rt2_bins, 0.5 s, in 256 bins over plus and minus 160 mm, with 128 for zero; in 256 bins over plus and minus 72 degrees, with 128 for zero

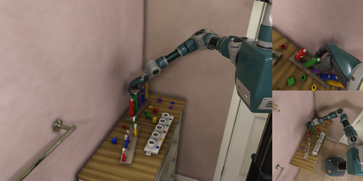R 523 -491 998, 0 1 -100, 97 -24 0, 20, tips 15 28 124, 24 61 125, 6 64 125, -10 40 62, -21 39 55. Base. Camera 489 792 1703, 2 -89 -46, -100 -3 1

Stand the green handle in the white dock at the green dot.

0 108 143 147 128 128 174 244 129 134 126 127 125 127 128 125 127 128 128 126 127 128 126 128 128 128
